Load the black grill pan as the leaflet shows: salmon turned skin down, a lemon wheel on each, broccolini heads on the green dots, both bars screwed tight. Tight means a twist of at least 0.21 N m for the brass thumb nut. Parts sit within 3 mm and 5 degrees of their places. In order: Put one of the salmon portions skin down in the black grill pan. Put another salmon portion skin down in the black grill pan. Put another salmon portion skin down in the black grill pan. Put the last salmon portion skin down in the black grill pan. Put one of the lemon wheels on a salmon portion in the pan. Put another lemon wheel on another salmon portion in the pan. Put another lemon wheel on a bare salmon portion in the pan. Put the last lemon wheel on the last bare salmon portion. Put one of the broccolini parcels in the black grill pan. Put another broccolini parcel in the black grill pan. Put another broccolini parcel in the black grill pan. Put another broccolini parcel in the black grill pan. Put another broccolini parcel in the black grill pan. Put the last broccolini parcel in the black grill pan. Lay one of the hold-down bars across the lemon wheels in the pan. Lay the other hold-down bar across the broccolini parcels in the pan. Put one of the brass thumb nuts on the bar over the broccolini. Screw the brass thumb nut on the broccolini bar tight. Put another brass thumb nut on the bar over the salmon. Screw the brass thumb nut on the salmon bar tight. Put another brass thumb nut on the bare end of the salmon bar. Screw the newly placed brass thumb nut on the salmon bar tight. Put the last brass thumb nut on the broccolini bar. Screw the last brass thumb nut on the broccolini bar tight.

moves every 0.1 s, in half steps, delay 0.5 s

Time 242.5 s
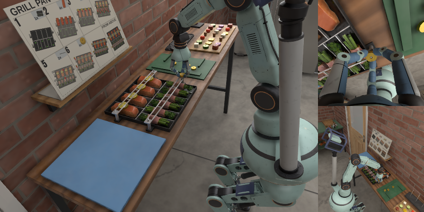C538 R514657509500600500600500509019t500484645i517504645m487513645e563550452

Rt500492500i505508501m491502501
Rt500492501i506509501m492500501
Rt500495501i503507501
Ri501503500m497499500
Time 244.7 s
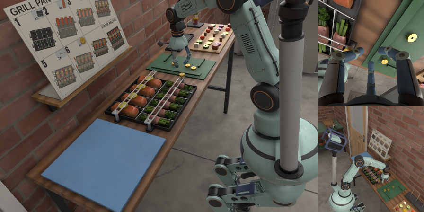C538 R512651530501600500533500594040t500472647i524513646m476514646e557557465

R487510564501400502500
R491512554501416502500
R493514543500430500500
R496512529500452500500
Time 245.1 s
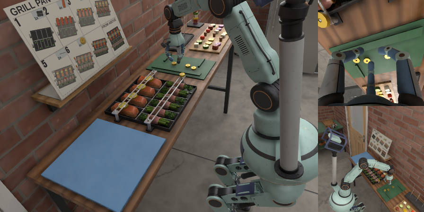C538 R509652543501600500467500594040t500472647i524513646m476514646e553563473

R496510519501472502500
R498506508501488502500
hold
R500500500502500499500
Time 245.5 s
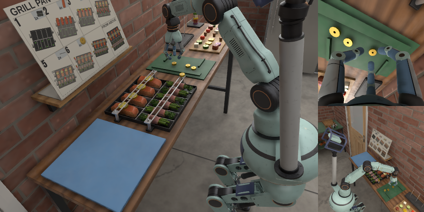C538 R507655557500600500410500544040t500472647i524513646m476514646e550574485

hold
R499498498500500500500
R500500500
R500510500
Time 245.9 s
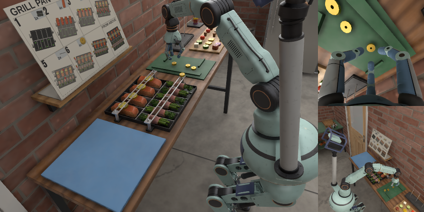C538 R506657561500600500404500527040t500472647i524513646m476514646e549576487

R500524500
R499538498
R499546498
R500540500
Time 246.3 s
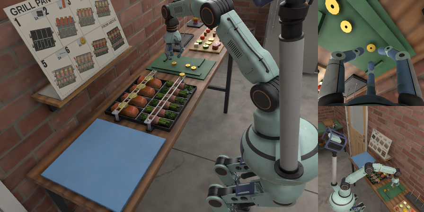C538 R506657561500600500404500526040t500472647i524513646m476514646e549576487

R500528500
R500514500
R500504500
hold
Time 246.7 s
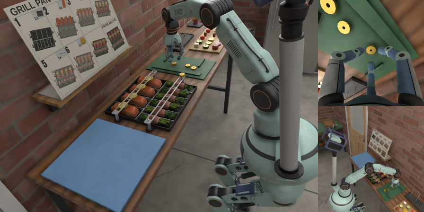C538 R506663561500600500404500526040t500472647i524513646m476514646e548578488

hold
Rt500505500i496498500m504498500
hold
Rt500505500i496498500m504498500
